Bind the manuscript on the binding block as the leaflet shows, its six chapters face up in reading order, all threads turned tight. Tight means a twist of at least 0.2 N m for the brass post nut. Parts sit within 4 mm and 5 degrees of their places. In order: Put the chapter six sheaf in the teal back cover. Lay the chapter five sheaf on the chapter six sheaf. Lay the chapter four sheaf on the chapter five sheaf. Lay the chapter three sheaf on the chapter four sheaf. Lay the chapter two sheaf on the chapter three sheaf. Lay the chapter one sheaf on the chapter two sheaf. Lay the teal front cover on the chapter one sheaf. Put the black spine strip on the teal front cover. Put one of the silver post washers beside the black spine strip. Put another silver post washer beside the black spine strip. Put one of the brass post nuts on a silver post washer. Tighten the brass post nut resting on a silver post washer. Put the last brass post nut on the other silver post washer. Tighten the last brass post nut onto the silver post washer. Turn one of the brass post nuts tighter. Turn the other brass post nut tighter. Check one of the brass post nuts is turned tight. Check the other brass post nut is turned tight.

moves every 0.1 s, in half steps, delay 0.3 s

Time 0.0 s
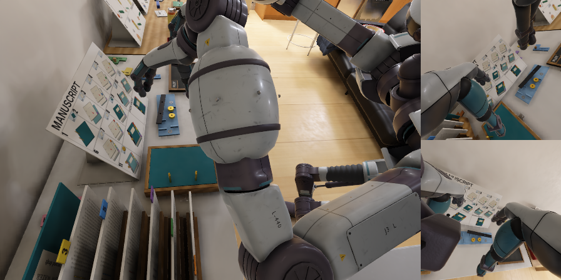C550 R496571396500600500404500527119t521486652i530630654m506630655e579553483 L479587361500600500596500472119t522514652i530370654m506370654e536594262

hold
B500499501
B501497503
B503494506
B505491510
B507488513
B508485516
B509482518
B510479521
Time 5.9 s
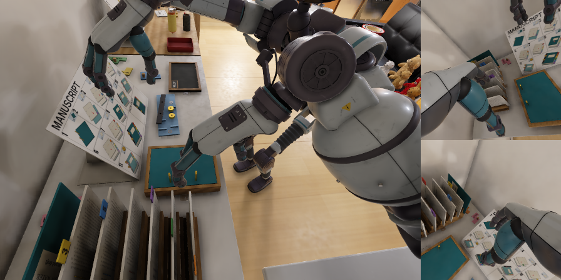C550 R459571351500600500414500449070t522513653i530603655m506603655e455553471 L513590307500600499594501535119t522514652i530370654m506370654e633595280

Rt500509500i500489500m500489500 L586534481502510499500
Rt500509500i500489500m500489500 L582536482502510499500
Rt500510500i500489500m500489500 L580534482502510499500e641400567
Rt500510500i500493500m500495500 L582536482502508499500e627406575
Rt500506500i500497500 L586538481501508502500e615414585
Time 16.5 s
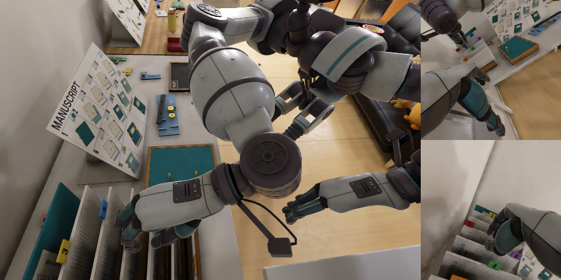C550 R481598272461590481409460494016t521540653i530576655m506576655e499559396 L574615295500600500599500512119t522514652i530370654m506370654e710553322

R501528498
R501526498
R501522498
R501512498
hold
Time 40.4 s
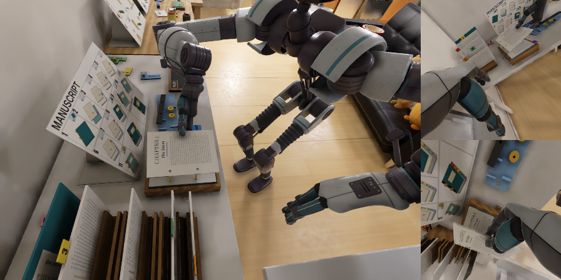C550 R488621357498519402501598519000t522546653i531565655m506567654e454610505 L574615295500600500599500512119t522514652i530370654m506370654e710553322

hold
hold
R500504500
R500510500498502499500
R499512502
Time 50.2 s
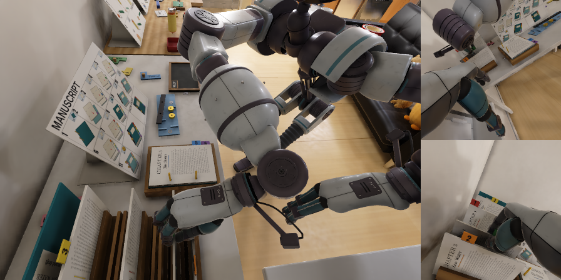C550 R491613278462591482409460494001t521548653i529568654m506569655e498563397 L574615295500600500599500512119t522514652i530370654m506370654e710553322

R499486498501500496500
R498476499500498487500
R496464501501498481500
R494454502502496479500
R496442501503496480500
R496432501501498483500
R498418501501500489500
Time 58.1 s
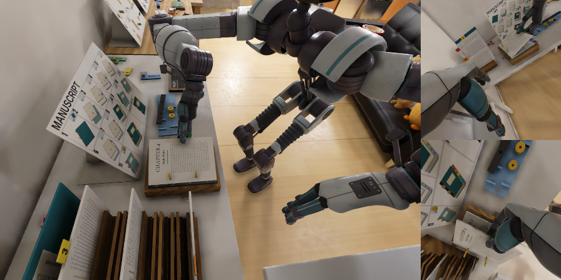C550 R488629357499539408494592540004t521545653i529569654m505569655e451599496 L574615295500600500599500512119t522514652i530370654m506370654e710553322

R498502513524500503500i501506500
R499500517520500503500i501503500
R498498521517502501500i500498500
R499494523515500502500i500496500
R496490522513500502500m500499499
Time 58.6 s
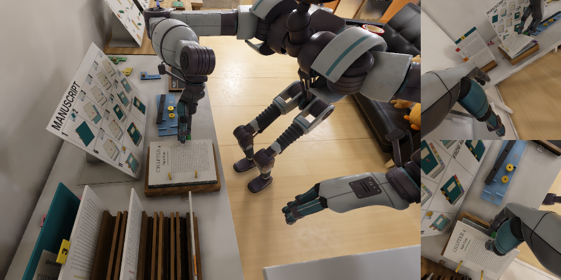C550 R487631360497562421491578562017t521540653i529579654m506576655e450590485 L574615295500600500599500512119t522514652i530370654m506370654e710553322

R497486520511500501500
R500486513508500500500
R500492506504500501500
hold
R500500500
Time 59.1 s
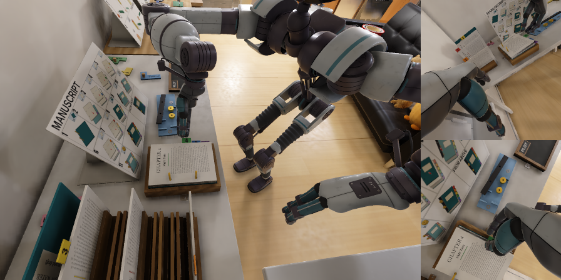C550 R487629366496571430490570571015t521540653i530576654m506576654e450585484 L574615295500600500599500512119t522514652i530370654m506370654e710553322

hold
R499498498
R495486491504494505500
R492472479507488510500
R489462470510482514500
R487454464513480515500e508446450
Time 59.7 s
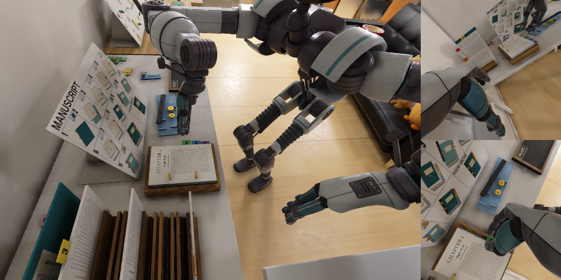C550 R487628367496573431490568573015t521540653i530576654m506576654e450584483 L574615295500600500599500512119t522514652i530370654m506370654e710553322

R486446458516476518500e511426447
R484440455516474520500e518396449
R482440453517474522500e529376450
R482438453515474523500e532390453
R482438455515474523500e531422451
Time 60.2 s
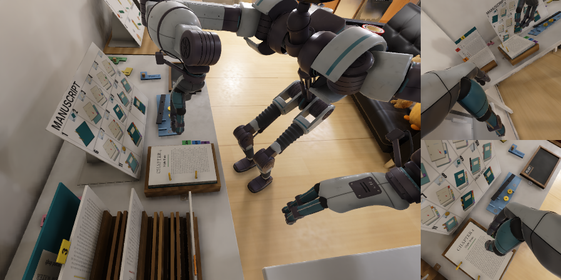C550 R483617359498579439469558575015t521540653i530576654m506576654e452571472 L574615295500600500599500512119t522514652i530370654m506370654e710553322

R482438455515474523500e536420454
R482440453515472523500e542412458
R484440453516472520500e542426458
R484440455516474520500
R484442453515474523500
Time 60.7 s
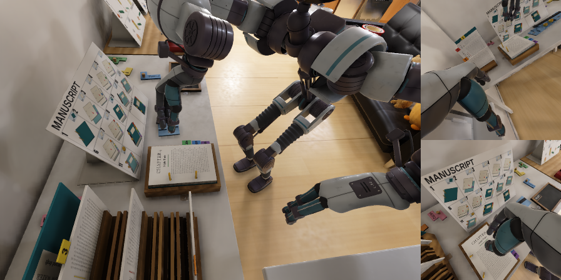C550 R479601347495587450441537571015t521540653i530576654m506576654e460545459 L574615295500600500599500512119t522514652i530370654m506370654e710553322

R479450444515472523500
R476460432515472523500
R469474417515472523500
R466486406513472523500e533506430
R463492398513474523500e535516427
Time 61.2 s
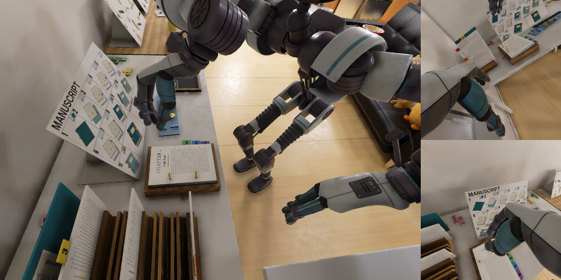C550 R473586334489592463419513557015t521540653i530576654m506576654e471530447 L574615295500600500599500512119t522514652i530370654m506370654e710553322

R462494399513474523500e539518426
R461494397513472523500e531538428
R463494398513472523500e522564427
R463496398513472523500e521580425
R462498399513472523500e531568430
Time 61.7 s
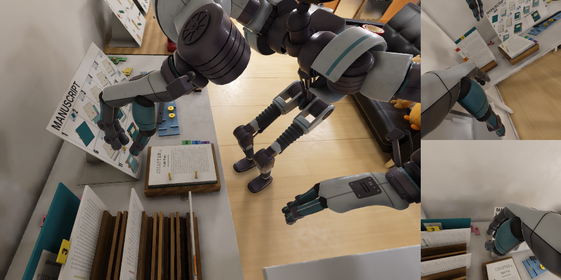C550 R464581310479594473407489534015t521540653i530576654m506576654e481530428 L574615295500600500599500512119t522514652i530370654m506370654e710553322

R463502403513474521500e545546434
R467504412511476522500e544548439
R476522432507480517500e529548458
R482544453503486512500e515542475
R489548476500492508500
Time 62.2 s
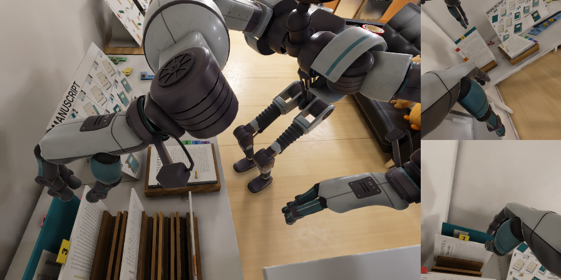C550 R453579283468593481405469506015t521540653i530576654m506576654e491546407 L574615295500600500599500512119t522514652i530370654m506370654e710553322

R495544491
R498526499
hold
hold
hold
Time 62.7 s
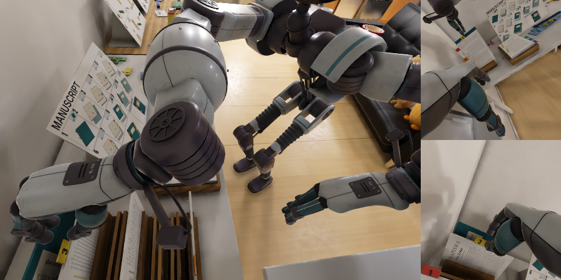C550 R449588272461591482409460494015t521540653i530576654m506576654e496555400 L574615295500600500599500512119t522514652i530370654m506370654e710553322

hold
R501502498
hold
hold
hold
R500514500
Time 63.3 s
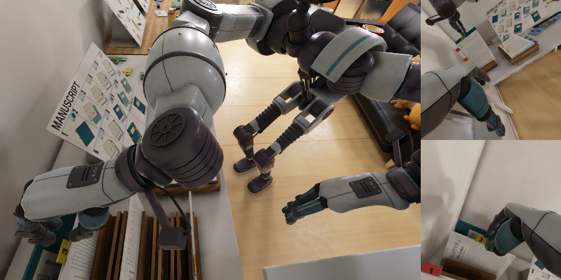C550 R449589272461590482409460494015t521540653i530576654m506576654e496556400 L574615295500600500599500512119t522514652i530370654m506370654e710553322

R501526502
R500532500
R500532500
R502530499
R502524501
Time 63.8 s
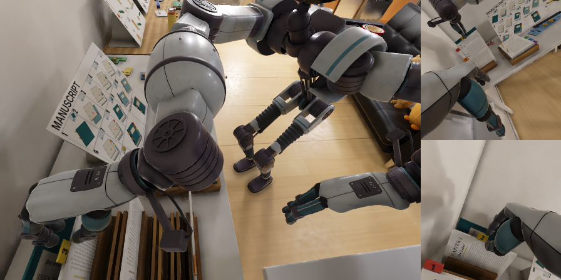C550 R449592272461590482409460494015t521540653i530576654m506576654e495557400 L574615295500600500599500512119t522514652i530370654m506370654e710553322

R502514501
hold
hold
hold
hold
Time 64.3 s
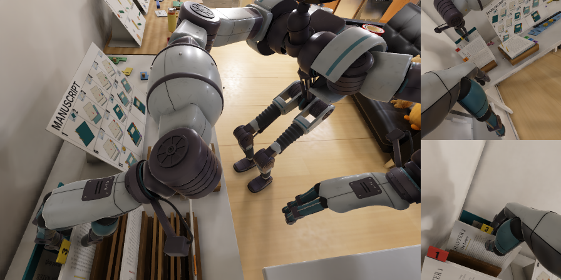C550 R450599272461590482409460494015t521540653i530576654m506576654e494560400 L574615295500600500599500512119t522514652i530370654m506370654e710553322

Rt500501500m500499500
Rt500504500i500497500m500496500
hold
Rt500504500i500497500m500496500
Rt500504500i500497500m500496500
Rt500504500i500497500m500496500
Rt500504500i500496500m500501500
Rt500499500i500496501m500501500
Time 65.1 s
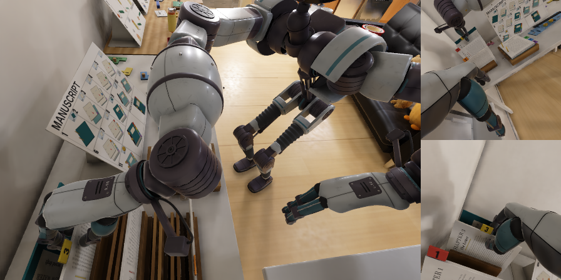C550 R450599272461590482409460494008t522544653i530573654m506572654e494560400 L574615295500600500599500512119t522514652i530370654m506370654e710553322

Rt500504499i500499500m500498499
Rt501512496i500494497m500494498
Rt502520493i499490495m500493497
Rt502521492i499488495m500493497
Rm501493497
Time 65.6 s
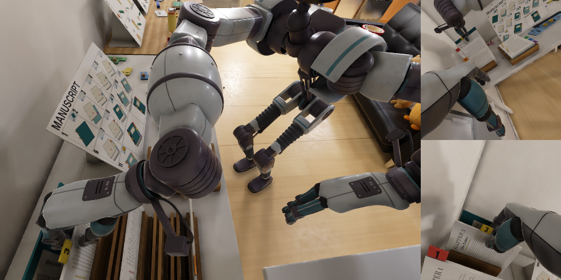C550 R450599272461590482409460494005t522545654i530570655m506571655e494560400 L574615295500600500599500512119t522514652i530370654m506370654e710553322

hold
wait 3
R498498501
R498496501
hold
hold
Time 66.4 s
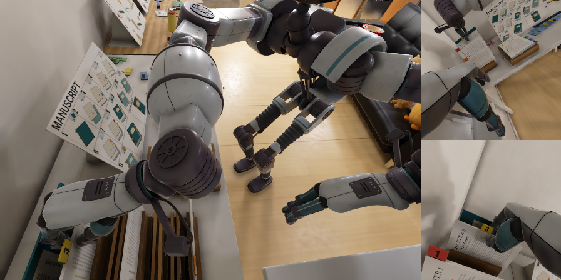C550 R450599272462590482409460494001t521548653i529569654m506570654e494560400 L574615295500600500599500512119t522514652i530370654m506370654e710553322

hold
R500488500500498494500
R498476501500496487500
R496462501501496483500
R494454502503498480500
R496442501503498480500
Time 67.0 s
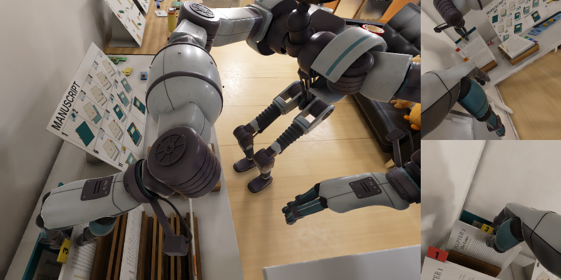C550 R450598272463591482408462494001t521548653i529569654m506570654e494560400 L574615295500600500599500512119t522514652i530370654m506370654e710553322

R498434499501498483500
R500418500501498489500
R502406506500500494500
R507398517497502497500
R515400531495504497500
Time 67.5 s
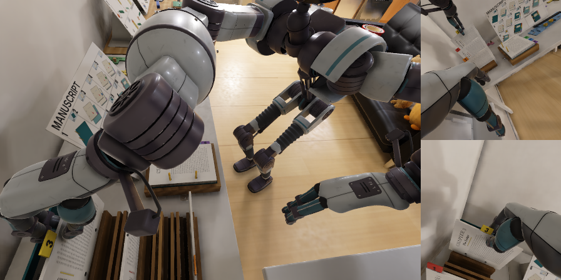C550 R449585272480596482403478491000t521548653i529568654m506569654e498554399 L574615295500600500599500512119t522514652i530370654m506370654e710553322

R520410553494506493500
R526424567490510488500
R529458575486516481500e439464575
R529490577482520476500e435474576
R529510577484522474500e440476585
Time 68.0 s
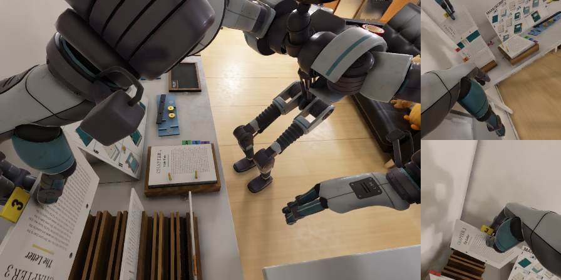C550 R453559278484597480402483493000t522548653i529568654m506569654e499540403 L574615295500600500599500512119t522514652i530370654m506370654e710553322

R529516575484522474500e444484579
R530518574483522472500e445500575
R530520574483522472500
R529520575483522472500
R529518575481522472500
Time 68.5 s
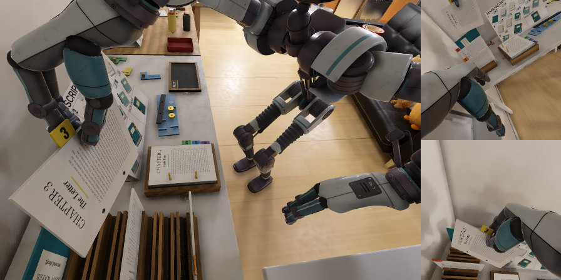C550 R461555298498594466401502512000t521548653i529568654m506568654e482533425 L574615295500600500599500512119t522514652i530370654m506370654e710553322

R529520575481522472500
R530522574483522472500
R530520574483522472500
R532520574484522474500
R532522574484522474500
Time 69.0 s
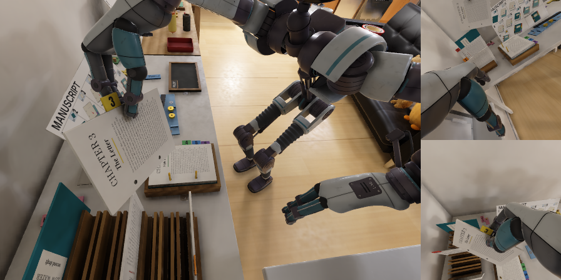C550 R471560320511584447410532531000t521548653i529568654m506568653e465541449 L574615295500600500599500512119t522514652i530370654m506370654e710553322

R532524572481520472500
R527532563481520472500
R522544552483522472500
R515556537483522472500
R512566528482520474500
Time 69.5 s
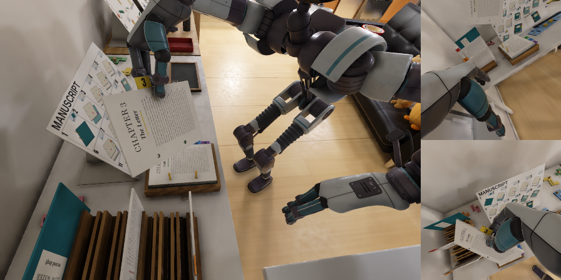C550 R479564337517571432426555539000t521548653i529568654m506568653e457549464 L574615295500600500599500512119t522514652i530370654m506370654e710553322

R511572524482520474500
R511572524482522474500
R509568524482522474500e490586543
R511568524482522474500
R511570524480520475500
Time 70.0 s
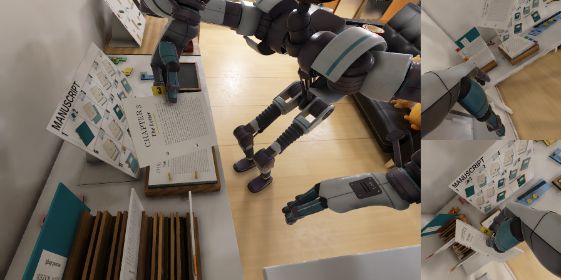C550 R483578346516554417450577540000t521548653i529568654m506568653e451567477 L574615295500600500599500512119t522514652i530370654m506370654e710553322

R513568523480520475500
R513568523480522475500
R513568521480522475500
R510564520483518478500
R510560518485516479500
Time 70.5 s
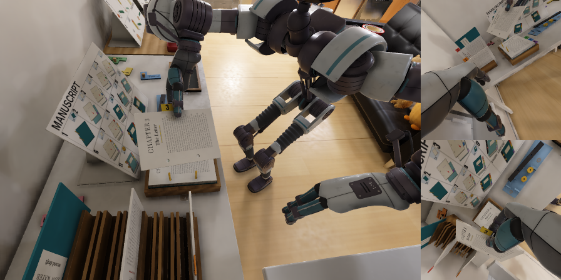C550 R486596352508535407478592533000t521548653i529568654m506568653e450589490 L574615295500600500599500512119t522514652i530370654m506370654e710553322

R508560512487512485500e513552538
R505560509491508490500m500496499
R504552505496504495500
R503542503499502498500
R502524501
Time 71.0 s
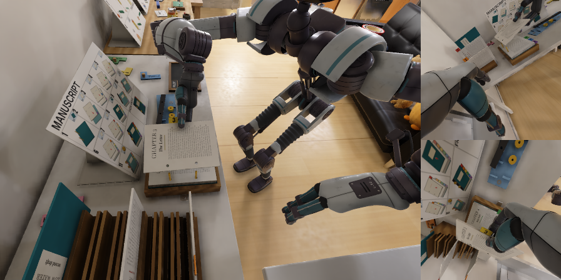C550 R488612356497520402501598520000t521548653i529568654m506568653e453607502 L574615295500600500599500512119t522514652i530370654m506370654e710553322

hold
hold
hold
R498504501497498503500
R498508501494494508500
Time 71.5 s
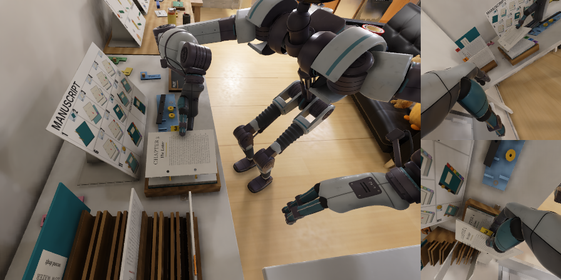C550 R488621357496519402504598519000t521548653i529568654m506568654e455613504 L574615295500600500599500512119t522514652i530370654m506370654e710553322

R498508501495494510500
R498506501496496507500
hold
R500502500498498501500
hold
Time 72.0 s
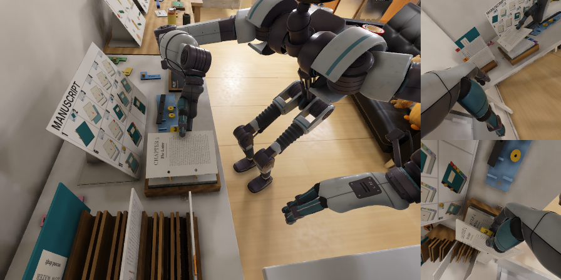C550 R488622357498516401498599516000t521548653i529568654m506568654e456615506 L574615295500600500599500512119t522514652i530370654m506370654e710553322

hold
R500504500
R500510500498502501500
R500514500
R501512502498500501500
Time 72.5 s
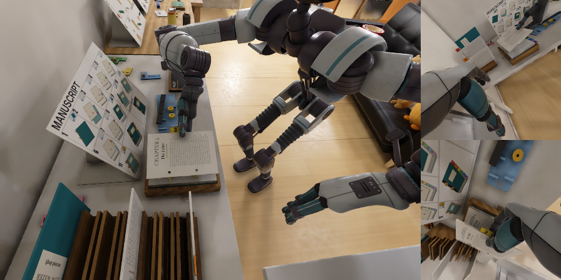C550 R488623357499515401497599515000t521548653i529568654m506568654e456615507 L574615295500600500599500512119t522514652i530370654m506370654e710553322

R500508500501500502500
R500506500504500501500
R499506498508500500500
R501504496509500502500
R501504496509500502500
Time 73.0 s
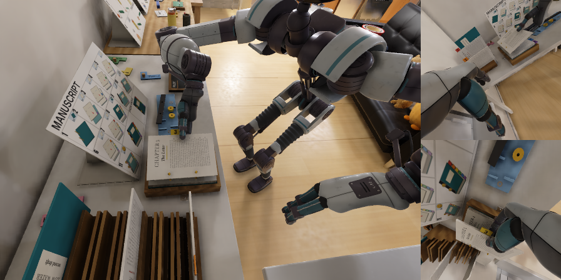C550 R488626357498515401496599515000t521548653i529568654m506568654e457617508 L574615295500600500599500512119t522514652i530370654m506370654e710553322

R501504498509500502500
hold
hold
hold
R500498500504500499500t501510497i500495498m500498499e496488495
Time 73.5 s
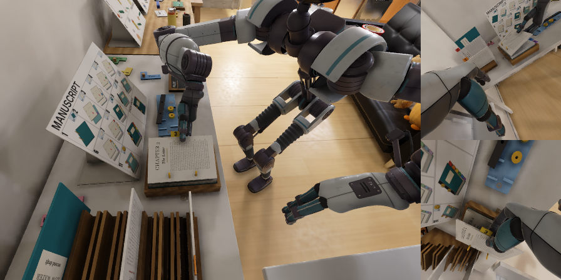C550 R488627356498523403495597523000t521548653i529568654m506568654e455615504 L574615295500600500599500512119t522514652i530370654m506370654e710553322

R500498500508500500500t501500500i500499500m500499500e494480487
R500496500518500503500t500499500i500501500m500501500
R501496502526500503500
R501496502530500504500t500500499i500501500m500502500
R499500504532500503500t500499500i500501500
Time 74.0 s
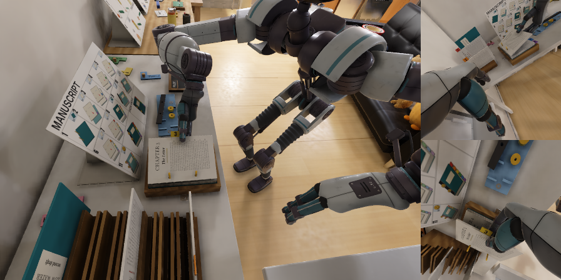C550 R488628357498527404496596527002t522546653i529569654m506569654e455613502 L574615295500600500599500512119t522514652i530370654m506370654e710553322

R500502506532500503500t500496500i500504500m500505500
R498504509530502504500i500504499m500504500
R499502511526502505500i500504499
R498502513524500503500
R499500517520500503500
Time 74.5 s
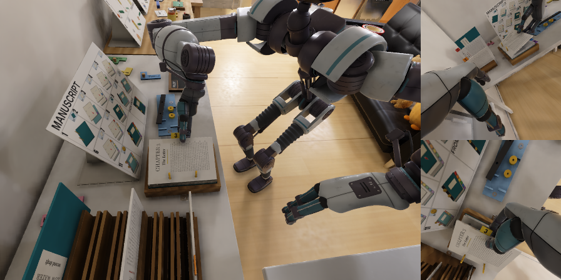C550 R488629358497552415492585552009t521544653i529573654m506573654e452603489 L574615295500600500599500512119t522514652i530370654m506370654e710553322

R498498521517500501500
R497494524515500502500i500499500
R496490522515500502500i500498500
R497486518511500501500e497474497
R500486513506500500500t500499500i500499501
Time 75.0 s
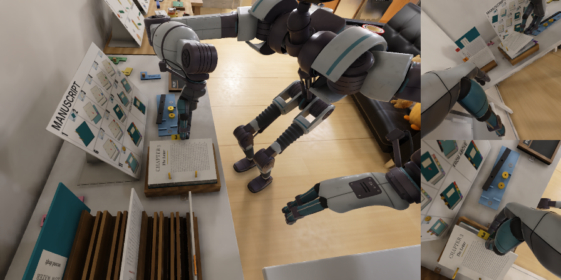C550 R487629364495567426490573567013t521542653i529576653m506574654e451596483 L574615295500600500599500512119t522514652i530370654m506370654e710553322

R500490508504500501500m500501500
Rt500499500i500501501
Rt500499500
hold
hold
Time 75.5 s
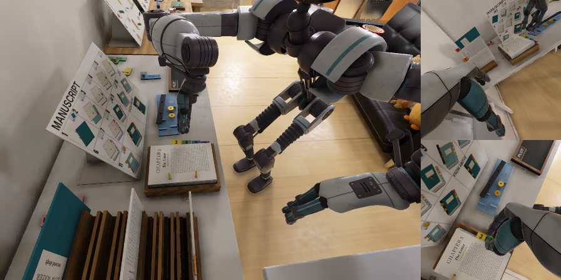C550 R487626368495572431489568572013t521541653i529575654m506575654e451591482 L574615295500600500599500512119t522514652i530370654m506370654e710553322

hold
R501492489504494505500
R503484480507488510500e500456471
R504476472510484514500e501424462
R504472465513480515500e505410455
R505468461516476518500e511408445
R506466458516474520500e518404440
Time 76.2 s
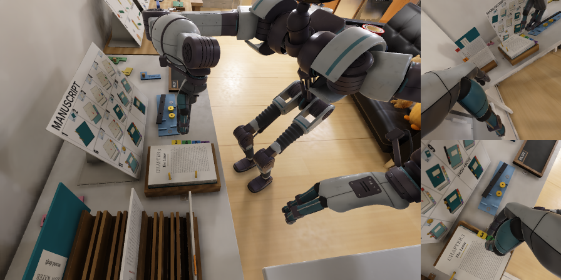C550 R487625365495574433482565574015t521540653i529575655m506575654e451583477 L574615295500600500599500512119t522514652i530370654m506370654e710553322

R508462456516472520500e524400441 Le500500500
R508462456516472520500e532394445
R508464458517474522500e535406444
R506464458517474522500e535428444
R508464458516472520500e534446446
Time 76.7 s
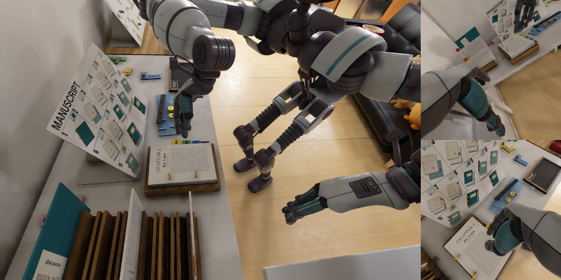C550 R488617356496582443457550575015t521540653i529575655m506575654e454562464 L574615295500600500599500512119t522514652i530370654m506370654e710553322

R508464456516472520500
R508464456515474523500
R507466454515474523500
R510470449515474521500
R511474438515472521500
